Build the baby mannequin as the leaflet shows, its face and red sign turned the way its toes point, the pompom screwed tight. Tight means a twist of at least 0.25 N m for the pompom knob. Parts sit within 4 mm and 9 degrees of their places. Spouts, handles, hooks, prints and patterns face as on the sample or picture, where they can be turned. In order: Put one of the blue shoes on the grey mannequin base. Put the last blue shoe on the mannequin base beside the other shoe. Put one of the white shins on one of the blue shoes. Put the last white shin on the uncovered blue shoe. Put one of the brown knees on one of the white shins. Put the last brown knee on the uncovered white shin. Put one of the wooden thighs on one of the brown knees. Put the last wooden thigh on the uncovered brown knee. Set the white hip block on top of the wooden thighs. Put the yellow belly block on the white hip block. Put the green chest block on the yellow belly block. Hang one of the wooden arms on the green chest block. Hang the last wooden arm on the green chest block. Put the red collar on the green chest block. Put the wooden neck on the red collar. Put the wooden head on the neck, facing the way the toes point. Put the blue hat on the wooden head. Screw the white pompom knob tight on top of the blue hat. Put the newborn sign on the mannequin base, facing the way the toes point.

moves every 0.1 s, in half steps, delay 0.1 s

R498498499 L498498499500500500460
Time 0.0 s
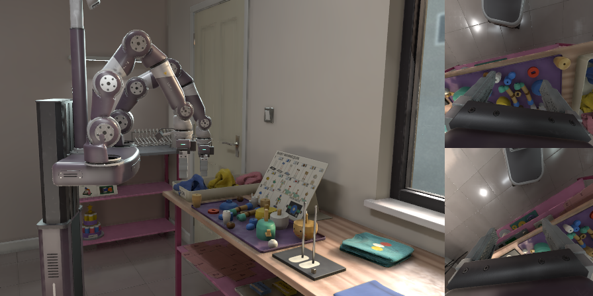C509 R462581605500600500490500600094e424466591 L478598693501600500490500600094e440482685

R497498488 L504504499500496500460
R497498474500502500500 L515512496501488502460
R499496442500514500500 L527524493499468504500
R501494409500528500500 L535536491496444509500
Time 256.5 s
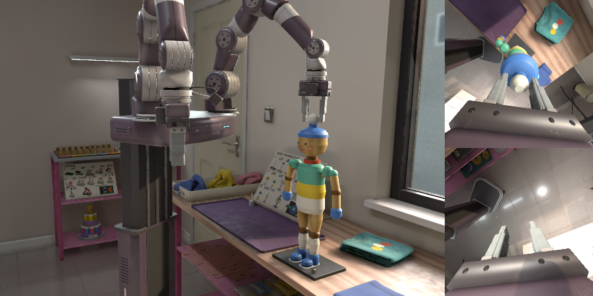C509 R473544468500600500519500402045e459430508 L574527576500600499597500475046e527428605

L499498502500376500500
L499498502500374500500
L499500502500376500500
L499500502498378501500
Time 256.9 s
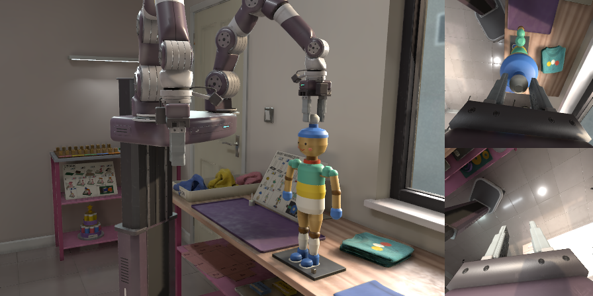C509 R472544468500600500519500402045e459430508 L573527576501600499580500560046e527428605

L499498502498374501500
L497498503501374502500
L497498503501374502500
L499500502500378500500
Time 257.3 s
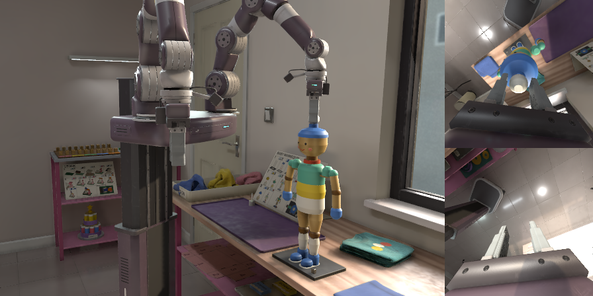C509 R473544468500600500519500402045e459430508 L573527576500600499503501600046e527428605

L499498502500378500500
L499498502498376501500
L499498502498374501500
L499500502500376500500
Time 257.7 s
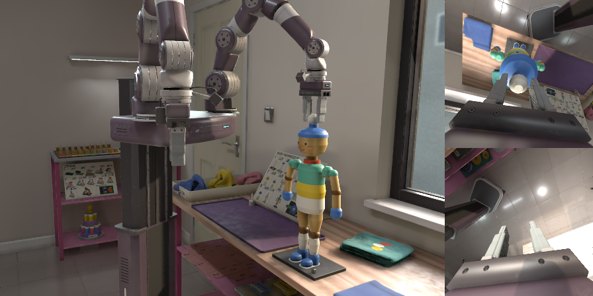C509 R473544468500600500519500402045e459430508 L574527576501600499424501566046e526428606

L497498503500378500500
L497498503500376500500
L499498504500376500500
L499498504500376500500
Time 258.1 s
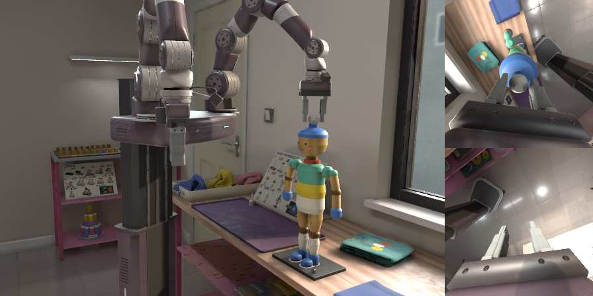C509 R473544468500600500519500402045e459430508 L573527576501600499402501483046e526428606

L499498502500396500500
L499498502500434500500
L499500502500466500460
L499500502500488500460
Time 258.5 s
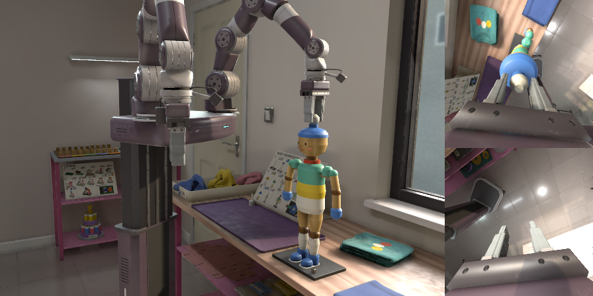C509 R473544468500600500519500402045e459430508 L574527576501600500431500428046e526428605

L499498502500498500460
L499498502500500500490
L499498502498500501490
L497498503498500501490
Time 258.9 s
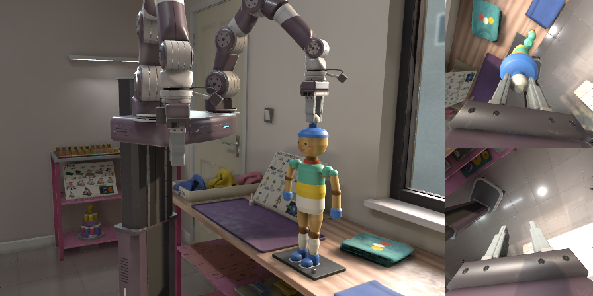C509 R473544468500600500519500402045e459430508 L574527576501600500433500426035e526428605

hold
hold
L499498502500500500500
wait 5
L497500503
hold
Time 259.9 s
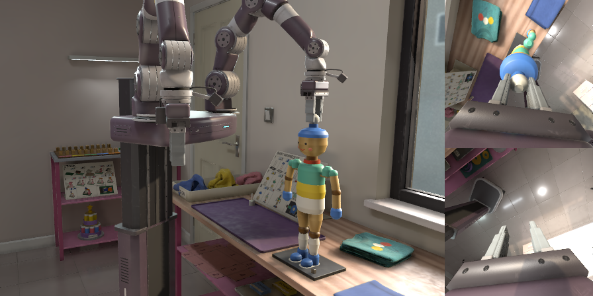C509 R473544468500600500519500402045e459430508 L574527576501600499433500426035e526428606

hold
L499500502
hold
L499500502500522500500
L499500502500562500500
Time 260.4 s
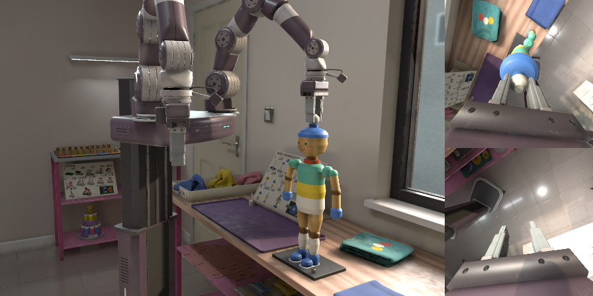C509 R473544468500600500519500402045e459430508 L574527576501600500429501429035e526428605

L499500502500588500500
L499500502500592500500
L499500502500590500500
L499500502500586500500
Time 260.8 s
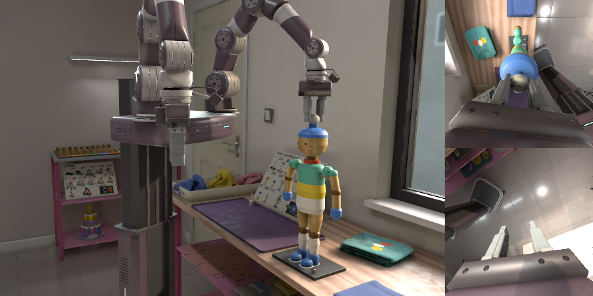C509 R473544468500600500519500402045e459430508 L574527576501600500401501485035e526428605

L497500503498578501500
L497500503498574501500
L499500502500568500500
L499500502500564500500
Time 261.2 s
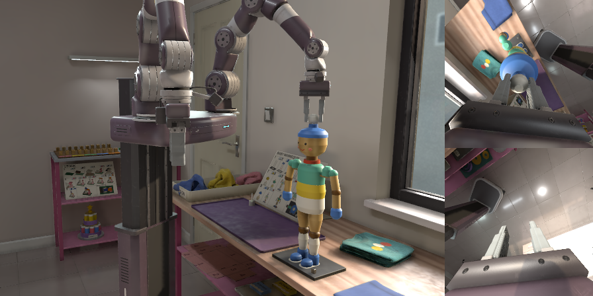C509 R473544468500600500519500402045e459430508 L574527576501600499408502538035e526428606

L499500502500562500500
L497500503500560500500
L497500503500558500500
L499500502500556500500
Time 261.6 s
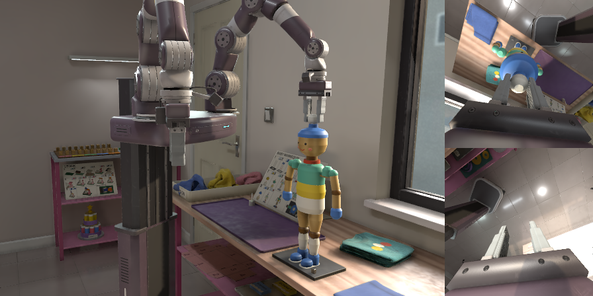C509 R473544468500600500519500402045e459430508 L573528576501600499432502574035e526428606

L499500502500558500500
L499500504500560500500
L497500505500558500500
L497500503500558500500
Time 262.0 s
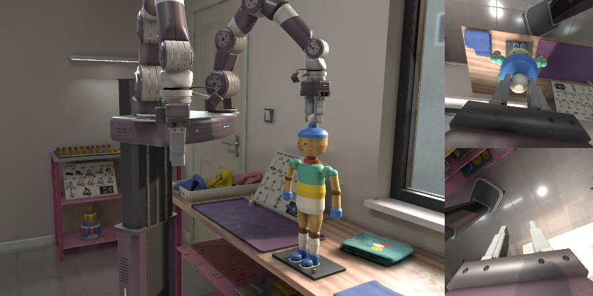C509 R473544468500600500519500402045e459430508 L574528576501600499468502595035e526428606

L499500502500558500500
L499500502500558500500
L499500502500558500500
L499500502500558500500
